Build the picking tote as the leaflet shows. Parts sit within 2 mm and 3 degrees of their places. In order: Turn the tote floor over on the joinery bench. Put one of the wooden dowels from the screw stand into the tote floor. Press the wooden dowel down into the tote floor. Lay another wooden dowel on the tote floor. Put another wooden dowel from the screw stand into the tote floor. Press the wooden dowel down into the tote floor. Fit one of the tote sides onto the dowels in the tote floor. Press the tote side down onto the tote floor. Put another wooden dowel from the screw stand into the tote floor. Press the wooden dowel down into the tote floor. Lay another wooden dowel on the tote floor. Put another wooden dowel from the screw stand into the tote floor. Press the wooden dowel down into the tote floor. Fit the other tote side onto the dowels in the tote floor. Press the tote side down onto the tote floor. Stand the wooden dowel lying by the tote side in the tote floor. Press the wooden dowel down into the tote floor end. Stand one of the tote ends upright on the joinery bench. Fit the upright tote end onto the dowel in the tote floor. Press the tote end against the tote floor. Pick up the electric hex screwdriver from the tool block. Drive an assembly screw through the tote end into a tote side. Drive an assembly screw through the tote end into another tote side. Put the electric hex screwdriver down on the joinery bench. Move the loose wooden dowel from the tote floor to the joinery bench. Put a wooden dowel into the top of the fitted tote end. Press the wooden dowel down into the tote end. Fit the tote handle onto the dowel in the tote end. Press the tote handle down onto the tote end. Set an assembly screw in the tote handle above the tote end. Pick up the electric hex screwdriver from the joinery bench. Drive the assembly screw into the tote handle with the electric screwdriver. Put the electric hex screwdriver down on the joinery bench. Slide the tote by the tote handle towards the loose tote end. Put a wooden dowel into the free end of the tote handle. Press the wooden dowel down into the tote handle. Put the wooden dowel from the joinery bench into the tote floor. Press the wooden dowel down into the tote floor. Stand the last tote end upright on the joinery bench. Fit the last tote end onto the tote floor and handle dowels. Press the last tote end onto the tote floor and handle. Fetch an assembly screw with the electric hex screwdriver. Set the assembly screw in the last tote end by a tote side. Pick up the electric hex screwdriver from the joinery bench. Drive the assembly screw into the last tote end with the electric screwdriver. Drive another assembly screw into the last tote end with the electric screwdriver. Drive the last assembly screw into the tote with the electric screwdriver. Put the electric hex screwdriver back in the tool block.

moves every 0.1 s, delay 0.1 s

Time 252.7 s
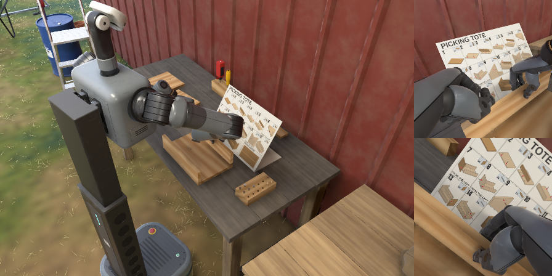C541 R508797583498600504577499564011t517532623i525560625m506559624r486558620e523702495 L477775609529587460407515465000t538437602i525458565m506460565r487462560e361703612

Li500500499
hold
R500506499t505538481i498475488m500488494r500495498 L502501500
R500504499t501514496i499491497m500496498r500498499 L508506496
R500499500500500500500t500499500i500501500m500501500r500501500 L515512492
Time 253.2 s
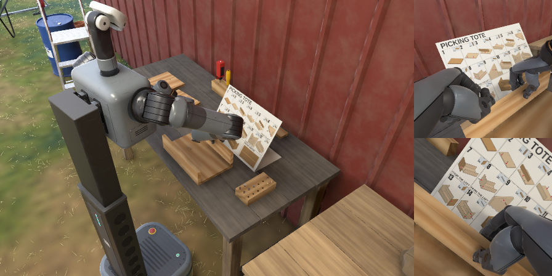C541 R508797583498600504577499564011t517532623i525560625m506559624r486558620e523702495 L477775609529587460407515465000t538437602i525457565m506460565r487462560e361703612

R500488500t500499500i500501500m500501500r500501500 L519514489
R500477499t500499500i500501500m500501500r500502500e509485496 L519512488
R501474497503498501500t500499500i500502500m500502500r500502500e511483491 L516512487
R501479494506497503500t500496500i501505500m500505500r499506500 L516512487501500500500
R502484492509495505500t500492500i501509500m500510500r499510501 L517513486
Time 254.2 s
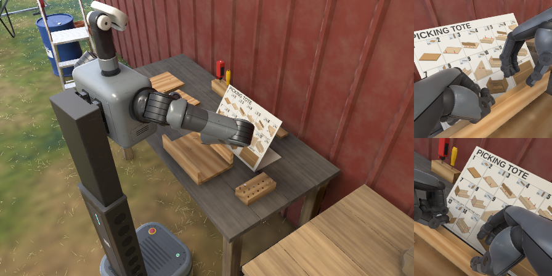C541 R509782578484596525569493572032t517522623i526571625m506571624r485571621e529694475 L493787599529587460407515465000t537437602i525457565m506460565r487462560e378712610

hold
hold
hold
hold
Rt504502500i500504500m500501501
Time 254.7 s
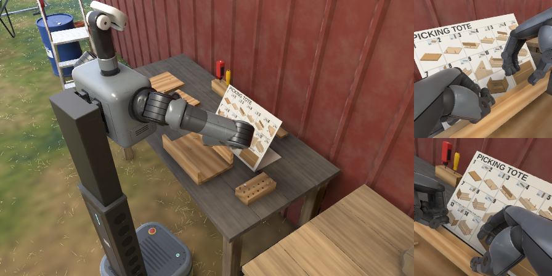C541 R509781578482595526568492573033t517522623i526571625m506571624r485571621e529694474 L493787599529587460407515465000t537437602i525457565m506460565r487462560e377711610

Rt528516498i502522499m500512503r500505501
Rt548535486i504545492m500542502r498522502
Rt546553469i506560476m500561490r496546496
Rt520560457i505547474m500558480r495556483
Rt494548464m500539477r496543480 L500500500
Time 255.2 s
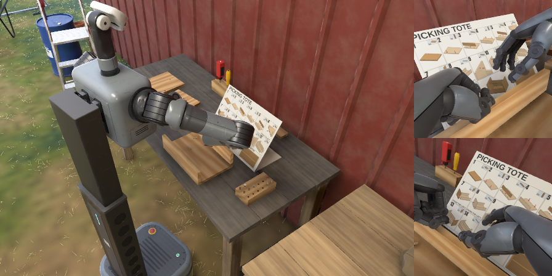C541 R509781578482595526568492573044t566554611i530616617m506612627r483595623e529694474 L492787599529587460407515465000t537437602i525457565m506460565r487462560e377711610

Ri501509490m500519485r498523485
Rt489509496i500497503m500506494r499508493
Rt498496506i495457521m500482512r501494505
Rt497483516i492414505m500425519r505447518
Rt488473521i493411463m500396483r508406493
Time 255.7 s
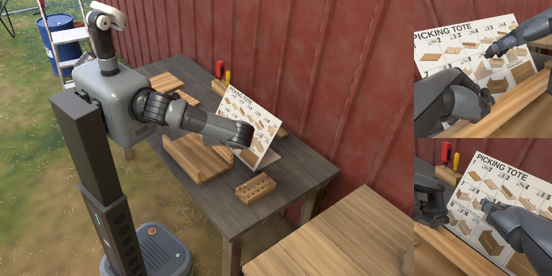C541 R509781578482595526568492573022t561599578i532629608m506645608r479637604e529694474 L493787599529587460407515465000t537437602i525457565m506460565r487462560e377712610

Rt479473518i497448446m500419446r507414453
Rt482479512m500465447r503456440
Rt488490504r500492462
Rt494497499m500500493
Rt497499500m500500495
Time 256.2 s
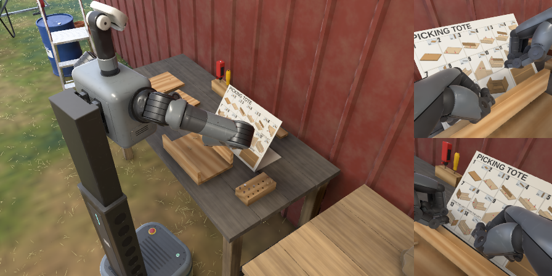C541 R509781578482595526568492573000t541567601i525542566m506540569r487538563e529694474 L493787599529587460407515465000t537437602i525457565m506460565r487462560e377712610

R501505498503499501500i500500499r500500499 L500504500
R501514495508496504500 L500511500
R502521492510494506500t499499501i500500499e487523478 L500514499
R501523491511494506500t499499500e481530476 L500513499
R501522492508495504500e478531479 L500509500
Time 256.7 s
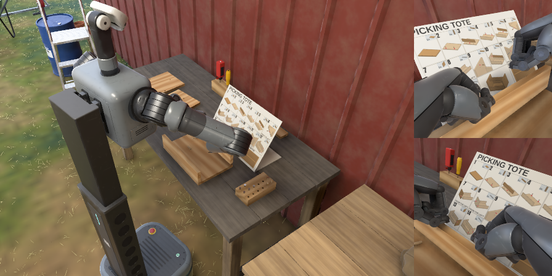C541 R509786577476591534565489575000t539564602i525542565m506540564r487538560e526700468 L492791599529587460407515465000t537437602i525457565m506460565r487462560e378715607

R501519494504498502500i500500499e481525486
R500514498 L500502501
R499511500t499501500 L499506500
R500509500 L500508500
R500509499 L500508499
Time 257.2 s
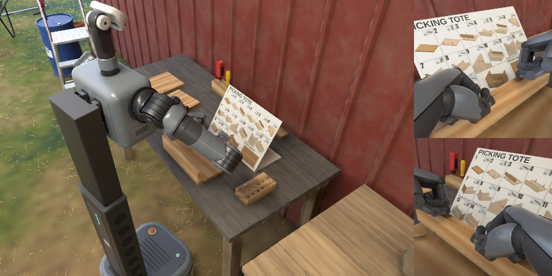C541 R510795575471587540562485577000t538563602i525542565m506540564r487538559e518712462 L492794599529587460407515465000t537437602i525457565m506460565r487462560e378718604

R499512499 L499511499
R499513500 L500513499
R499515500 L500514499
R499516499 L499515499
R499516499 L499516499
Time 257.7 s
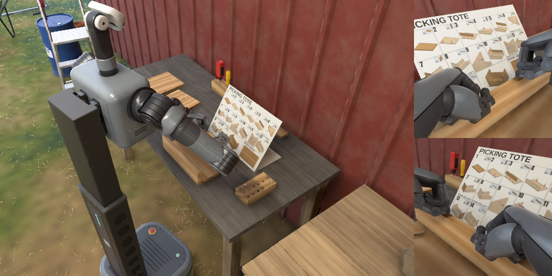C541 R510797575474588540562483577000t538563602i525542565m506540564r487538558e516714462 L493796599530587462408517466000t537437602i525457565m506460565r487462559e379721602

R499517499 L500517499
R499518499 L500517499
R499518499r500500502 L500517499
R499518499 L500517499
hold
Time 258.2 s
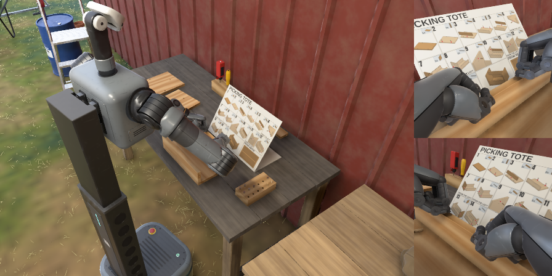C541 R510798575476588540561482577000t538563602i525542565m506540564r487538558e515715463 L493798599531588463408518466000t537437602i525457565m506460565r487462559e380722600

hold
R499516499500500507500
Rr500499502
hold
R499517499 L499516499r500500501
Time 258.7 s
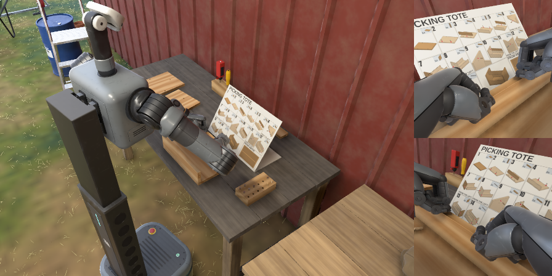C541 R510799575476589539561482577000t538563602i525542565m506540564r487537559e516715464 L493798599531588464408518466000t537437602i525457565m506460565r487462559e380722600

R499520499r500500502 L499517499
R505504503500500501500 L505504503500500501500
hold
hold
Rr500500501 L500501498497500500500
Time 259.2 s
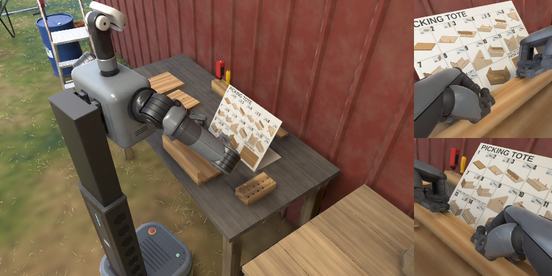C541 R512799576478590538560482578000t538563602i525542565m506540564r487537559e517714464 L495798600530589465407518467000t537437602i525457565m506460565r487462559e380722601

R497502500501500502500r500500501 L497501498
Rr500500501
L500502500
hold
R497503500500500503500 L498503499498500500500
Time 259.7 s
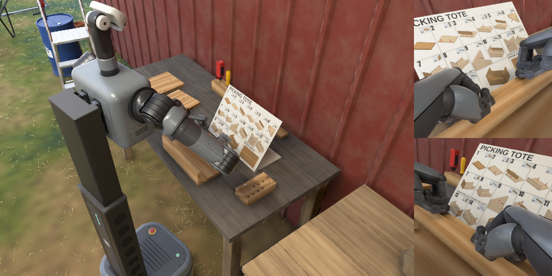C541 R512799576477589539561482577000t538563602i525542565m506540564r487537559e516715463 L494798600530588464407518466000t537437602i525457565m506460565r487462559e380722601

R493505500501500506500r500500501 L494504498496500500500
R490507499502500508500 L492506496495500501500
R490509499r500500501 L494509497496500501500
R491511499 L495511497r500501499
R491513499 L496513497
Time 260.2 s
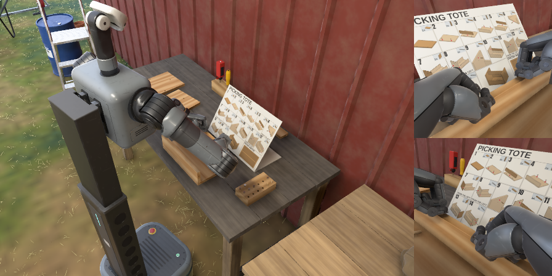C541 R511799576472587541562484577000t538563602i525542565m506540564r487539559e514716462 L493798600530587460407517466000t537437602i525457565m506460565r487462560e379722600

R491514499 L496514498
R491515499 L496515498r500502498
R491516499 L496516497
R491517499r500498502 L495517497
R490518499 L495518497
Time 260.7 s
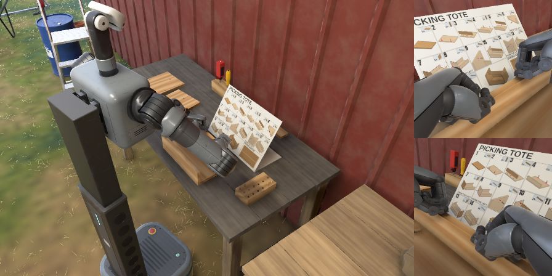C541 R511799576474588540561483577000t538563602i525542565m506540564r487539557e514716463 L493798600530587462407518467000t537437602i525457565m506460565r487462560e380723600

R503502502500500500500 L503502502500500500500
R502502502
Rr500498503
L500501498r500500501
hold
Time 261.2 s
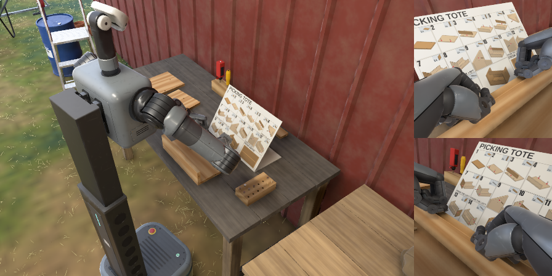C541 R513799576475589539560483578000t538563602i525542565m506540564r487537558e516714464 L494798601530588463407518467000t537437602i525457565m506460565r487463558e380722600

R497502500501500502500 Lr500499501
R493503499501500504500 L497503499497499501500r500499501
R487504498501501506500 L494504497496499502500
R486506497501501506500 L493506497
R489509498501500504500 L494508497498500501500
